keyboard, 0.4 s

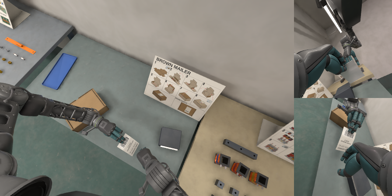R -4 783 -33, 13 98 -16, -58 21 79, 30, tips 15 24 124, 21 69 125, 4 69 125, -13 70 122. L -125 757 68, 75 49 -45, -45 87 19, 0, tips 15 -41 123, 24 -52 125, 7 -52 125, -11 -43 56. Base. Head 26 69. Camera 1737, 0 93 36, 100 0 0

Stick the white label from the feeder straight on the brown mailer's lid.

B 4 113 -4.1
